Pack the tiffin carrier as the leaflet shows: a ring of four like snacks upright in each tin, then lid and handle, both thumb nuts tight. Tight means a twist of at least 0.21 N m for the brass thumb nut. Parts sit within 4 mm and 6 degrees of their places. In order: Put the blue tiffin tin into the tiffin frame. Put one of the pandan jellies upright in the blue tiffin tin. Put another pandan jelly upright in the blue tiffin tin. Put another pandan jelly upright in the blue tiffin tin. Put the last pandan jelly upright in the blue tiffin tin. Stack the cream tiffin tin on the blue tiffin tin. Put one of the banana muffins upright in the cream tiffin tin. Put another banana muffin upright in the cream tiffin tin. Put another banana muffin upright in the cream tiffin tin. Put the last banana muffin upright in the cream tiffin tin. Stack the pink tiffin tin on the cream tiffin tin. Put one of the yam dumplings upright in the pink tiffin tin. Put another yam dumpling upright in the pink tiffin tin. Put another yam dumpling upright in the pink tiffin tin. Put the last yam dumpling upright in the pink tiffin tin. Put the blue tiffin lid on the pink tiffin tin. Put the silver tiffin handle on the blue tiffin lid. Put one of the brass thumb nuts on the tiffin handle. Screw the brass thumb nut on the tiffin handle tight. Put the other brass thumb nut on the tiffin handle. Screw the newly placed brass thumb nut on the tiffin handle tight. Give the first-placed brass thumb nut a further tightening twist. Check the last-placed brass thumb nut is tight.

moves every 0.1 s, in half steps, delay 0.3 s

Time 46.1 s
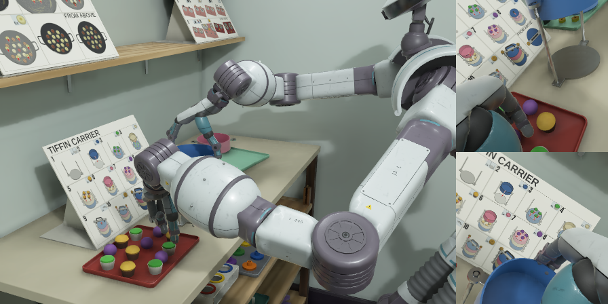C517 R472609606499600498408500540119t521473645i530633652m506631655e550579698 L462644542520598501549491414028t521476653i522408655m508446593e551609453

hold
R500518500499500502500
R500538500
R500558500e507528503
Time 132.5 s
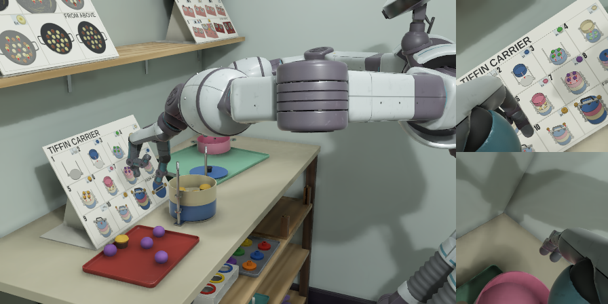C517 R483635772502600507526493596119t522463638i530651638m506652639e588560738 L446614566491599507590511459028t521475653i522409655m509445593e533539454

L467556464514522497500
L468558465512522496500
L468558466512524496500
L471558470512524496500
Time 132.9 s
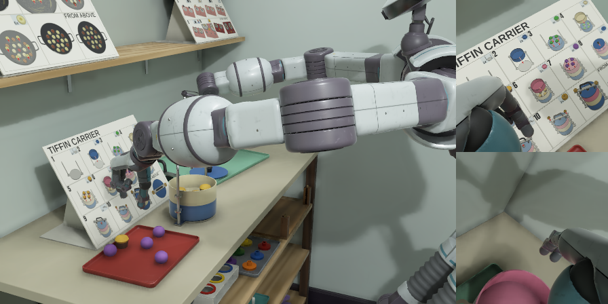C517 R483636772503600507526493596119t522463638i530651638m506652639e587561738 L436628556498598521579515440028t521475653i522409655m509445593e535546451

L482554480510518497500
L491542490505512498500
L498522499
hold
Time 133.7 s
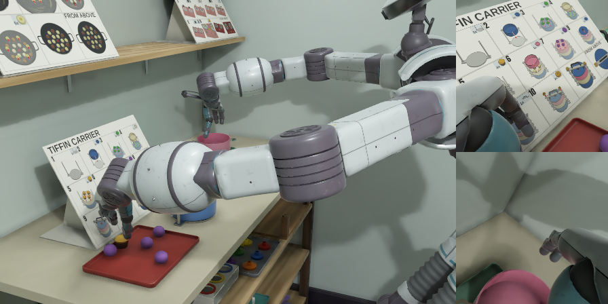C517 R483636772503600507526493596119t522463638i530651638m506652639e587561738 L430644549507595530566518427028t521475653i522409655m509445593e533567454

L501542498
L500536500
L500520500500498500500
hold
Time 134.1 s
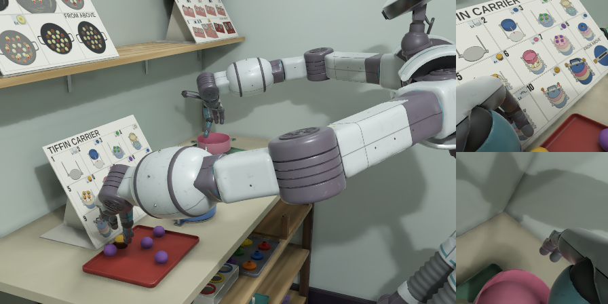C517 R483636772503600507526493596119t522463638i530651638m506652639e587561737 L430648549507595531566519427028t521475653i522409655m509445593e532568454

L500498500
Lt500497500i500501500
Lt500494500i500504500
Lt500494500
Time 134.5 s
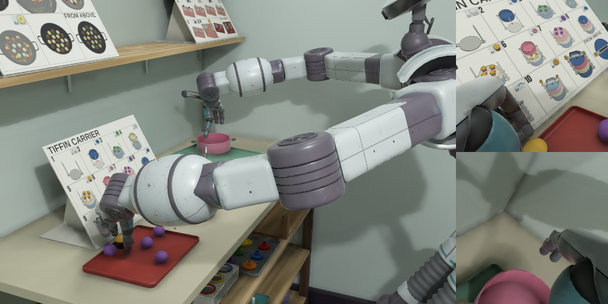C517 R483636772503600507526493596119t522463638i530651638m506652639e587561737 L430652549507595531566519428028t521475653i522409655m509445593e532571455

Lt500495500i500504500
Lt500496500i500504500
Lt500496500i501504500
Lt500496500i501505500
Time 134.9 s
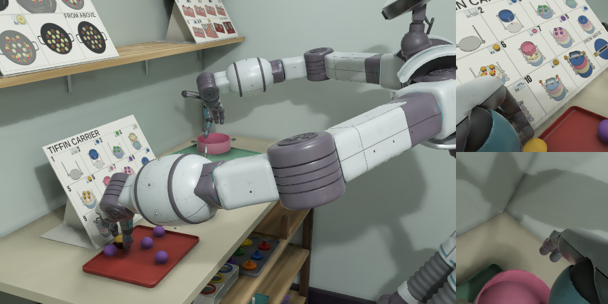C517 R483636772503600507526493596119t522463638i530651638m506652639e587561737 L430652549507595531566519428021t521470653i522412655m509445593e532571455

Lt500500499i500501500
Lt500497499i500503499m500500499
Lt501493498i501507498m500500496
Lt501491498i501509498
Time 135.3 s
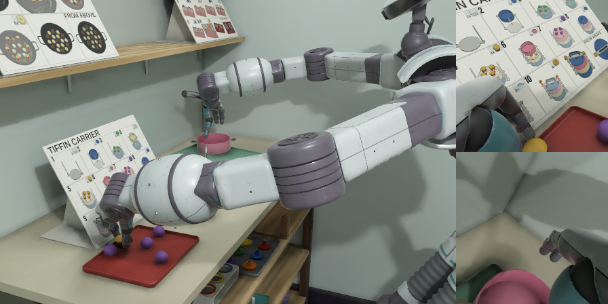C517 R483636772503600507526493596119t522463638i530651638m506652639e587561738 L430652549507595531566519428016t521467654i523415655m509445593e532571455

Lm500500496
Lm500500496
Lm500500496
Lm500500496
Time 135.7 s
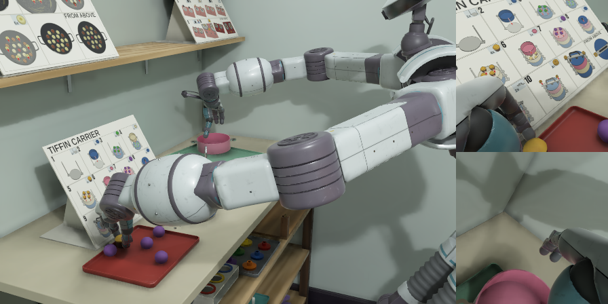C517 R483636772503600507526493596119t522463638i530651638m506652639e587561738 L430652549507595531566519428014t522466653i523417654m509445589e532571455

L500498500t500492499m500500496
L499480502500498500500
L502460507500492500500m500500496
L504444529500482500500e502446490
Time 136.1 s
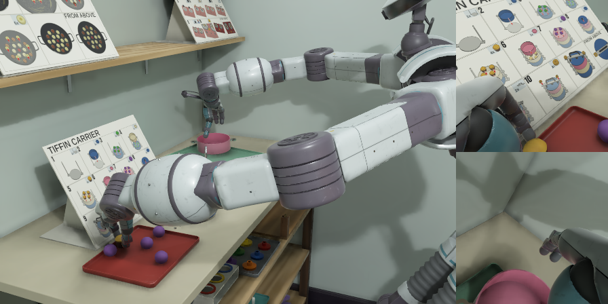C517 R483636772503600507526493596119t522463638i530651638m506652639e587561738 L430652549507595531566519428013t522465652i523417654m509445584e532571455

L507440550500476500500t501493498i501508498m500499497e491424501
L508450559500476500500
L505468553500478500500
L506484547500482500500
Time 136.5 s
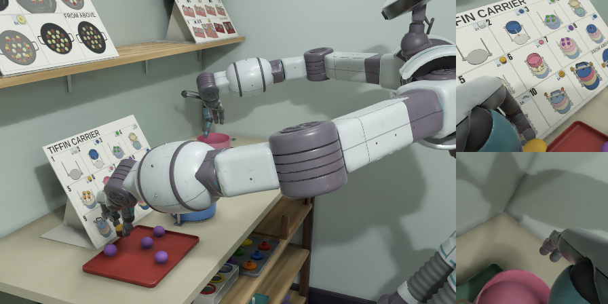C517 R483636771503600507526493596119t522463638i530651638m506652639e587561737 L430644553504595532573519434012t521464653i523417654m509445580e533565454

L505482544500484500500
L505482544500484500500e479446533
L508482548501484498500e484474524
L509488550499482497500e488510515
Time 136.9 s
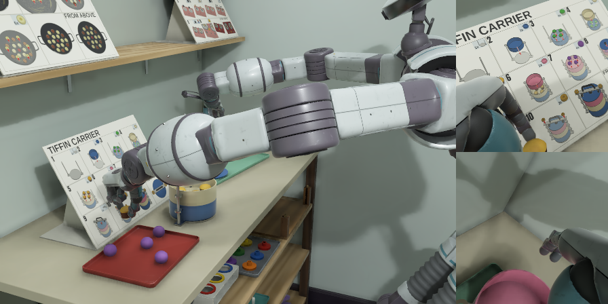C517 R483636772503600507526493596119t522463638i530651638m506652639e587561738 L431637564499595532582519446012t522463652i523418654m509444579e529550457

L506488547498482499500e490532509
L507486550499480502500e489534511
L518480567500474500500
L533474589500468500500
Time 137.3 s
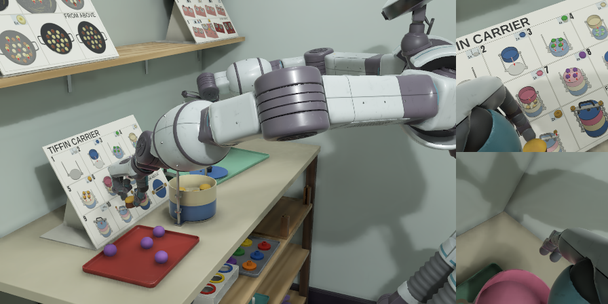C517 R483636772503600507526493596119t522463638i530651638m506652639e587561738 L432634573497595531587518454012t522463652i523418654m509444579e526544462

L547470597499464502500
L558470590499462502500e467514554
L572474581500462500500e467502560
L583476570500462500500e466498566
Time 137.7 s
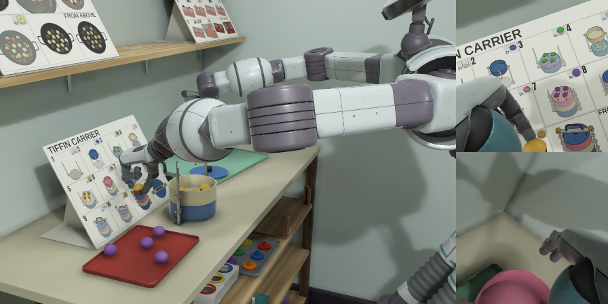C517 R483636771503600507526493596119t522463638i530651638m506652639e587561738 L437629589490595530595518474012t522463652i523418654m509444579e522551467

L592478562498462499500e465498570
L597486556496462499500e463500582
L590494551496466499500e465504581
L577504546498470499500e470506580
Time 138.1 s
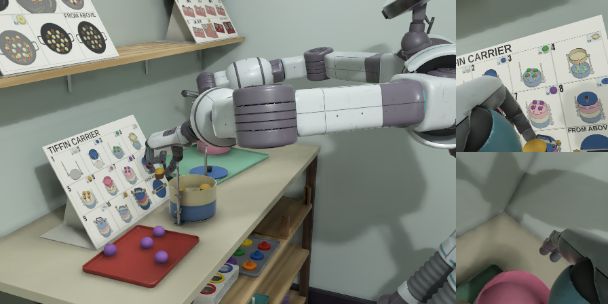C517 R483636772503600507526493596119t522463638i530651638m506652639e587560737 L449624603482595527598519498012t522463652i523418654m509444579e516553478

L551528528496478499500
L525542514496488499500
L507552503
L503548499e498520510
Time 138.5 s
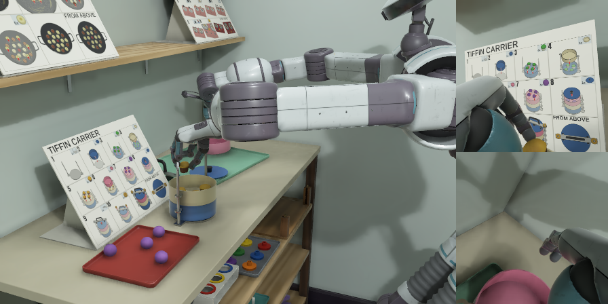C517 R483636772503600507526493596119t522463638i530651638m506652639e587561738 L469622614475594522595519524012t522463652i523418654m509444579e509554493

L500528500
hold
hold
hold
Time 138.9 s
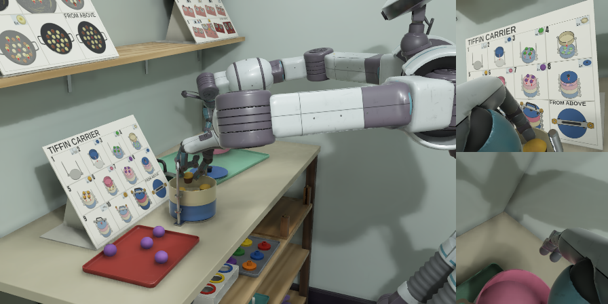C517 R483636771503600507526493596119t522463638i530651638m506652639e587561738 L470631615475595520594519527011t522463652i523418654m509444579e508559499

L501514498
L502526501498498499500
L502532501
L499526502t501495499i501506499
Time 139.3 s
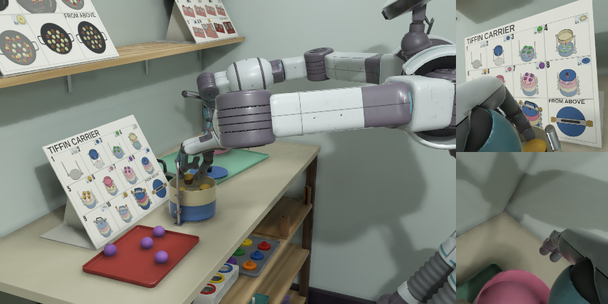C517 R483636772503600507526493596119t522463638i530651638m506652639e587561738 L470632615475595520594519527011t522463652i523418654m509444579e508560499

Lt500498500i500502500
L501506498t500501500i500499500
hold
Lt500501500i500499500
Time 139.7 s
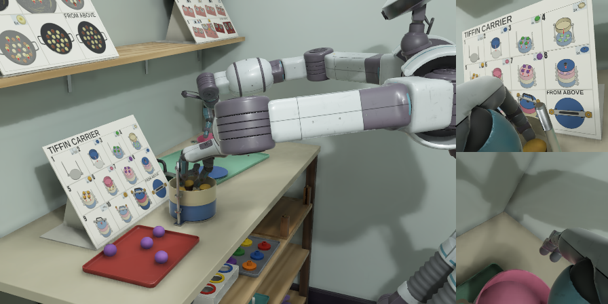C517 R483636772503600507526493596119t522463638i530651638m506652639e587561738 L470638615475595519594519527012t522463652i523418654m509444579e507563501

Lt500501500i500499500
Lt500503500i499497500
Lt500505500i499496500
Lt500504500
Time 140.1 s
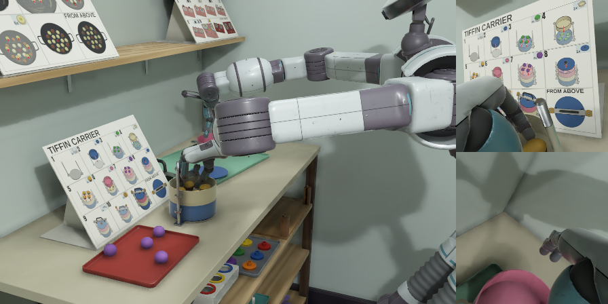C517 R483636772503600507526493596119t522463638i530651638m506652639e587561737 L471638615475595519594519528014t522465653i523416654m509444579e508564500

Lt500504500m500501505
Lt500503500m500502509
Lt500503500i500499500m500502509
Lm500500508
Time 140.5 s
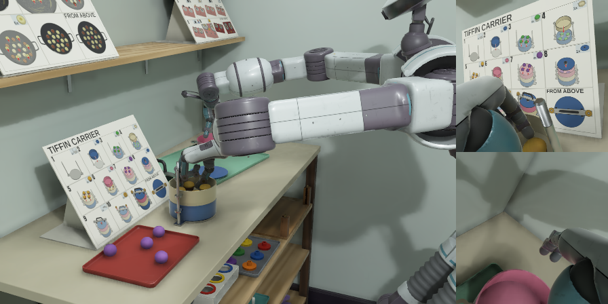C517 R483636772503600507526493596119t522463638i530651638m506652639e587561738 L470638615475595519594519528021t521469653i522412654m509444579e508564500

Lm500499506
Lm500500503
Lm499500502
hold
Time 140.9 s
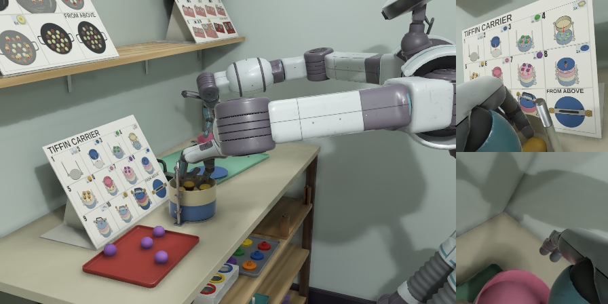C517 R483636772503600507526493596119t522463638i530651638m506652639e587561738 L470638615475595519594519528023t521472653i522411654m509446589e508564500

R500502500 L500496500t500501500
R501514498501500498500 L500480500e499482497
R500528496 L500460500e499474497
R501536496499500497500 L498450499e500472494
R501536498t500502501i499499501m500499501 L495452496501500498500t500501500i499499500e502474490
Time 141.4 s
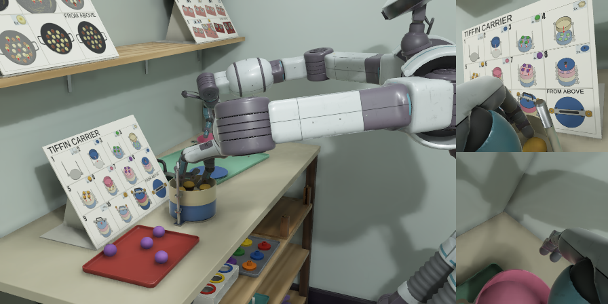C517 R483636772503600507526493596119t522463638i530651638m506652639e587561738 L470638615475595519594519528024t521473653i522411654m508446592e508564500

R500530500t500506503i499496504m500496504 L479458483501498496500e506474479
R502528501 L459464467502496494500e510478467
R499514502i500495504m500495504 L437464451503494493500i500499500e515478454
R500506500t500501501i500494504m500495504 L428468436504494491500e519480443
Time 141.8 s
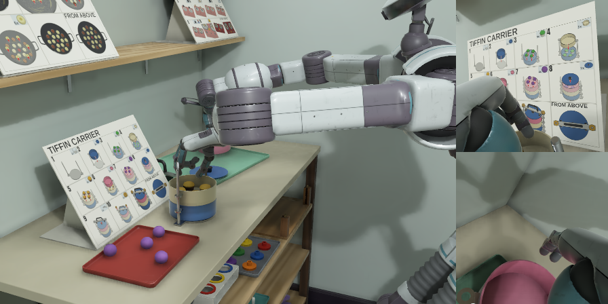C517 R483643771505600506526493596119t522464638i530651639m506652639e586564736 L470628614476595519594518528025t521473653i522411654m508446592e508558499

Ri500494504m500495504 L422470430504492491500e521482444
Rt500496499i500495504m500495504 L423474426505492491500e522488446
Rt499494496i500495503m500495503 L434488420505492491500e526494443
Ri500495503m500494503 L447502407504492491500e530500437
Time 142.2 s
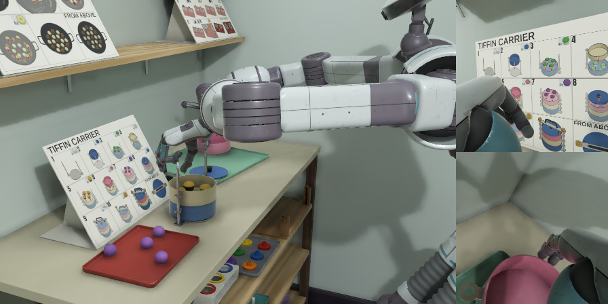C517 R483646771505600506526493596119t522469641i530644644m506645645e585565736 L457621603480596520594512532026t521474653i522410654m508446592e510554490

R500500500i500495503m500495503 L464514403504492491500e534506432
Ri500498502m499496503 L481528399505492491500e540512428
Ri500502499m499496503 L497540401505492491500e541516430
Rm500495503 L506542404505492493500e545516432
